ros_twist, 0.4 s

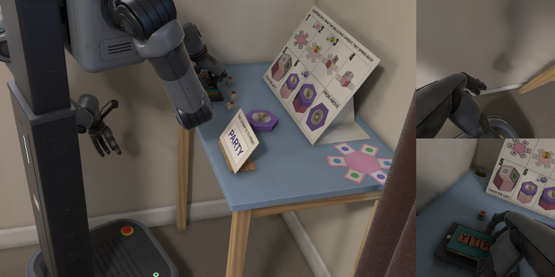R 454 108 807, -3 30 -95, 90 -42 -16, 28, tips 17 16 108, 27 76 109, 6 45 64, -13 42 57. L 169 255 527, 31 -49 -81, -7 -87 50, 96, tips 17 13 122, 29 -106 123, 6 -107 125, -18 -107 121. Camera -363 -1131 1609, 46 68 -57, 85 -53 5

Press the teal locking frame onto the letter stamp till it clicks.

right_twist: {linear: {x: -0.002, y: 0.001, z: 0.057}, angular: {x: 0.00, y: 0.00, z: 0.00}}
right_gripper: {position: 0.037}
right_thumb: {thumb_x: 0.000, thumb_y: -0.013, thumb_z: 0.012}
right_index: {index_x: 0.003, index_y: 0.012, index_z: 0.012}
right_middle: {middle_x: 0.000, middle_y: -0.001, middle_z: 0.018}
right_ring: {ring_x: 0.000, ring_y: -0.002, ring_z: 0.014}
left_twist: {linear: {x: 0.000, y: 0.000, z: 0.000}, angular: {x: 0.00, y: 0.00, z: 0.00}}
left_gripper: {position: 0.096}
left_thumb: {thumb_x: 0.000, thumb_y: 0.000, thumb_z: 0.000}
left_index: {index_x: 0.000, index_y: 0.000, index_z: 0.000}
left_middle: {middle_x: 0.000, middle_y: 0.000, middle_z: 0.000}
left_ring: {ring_x: 0.000, ring_y: 0.000, ring_z: 0.000}
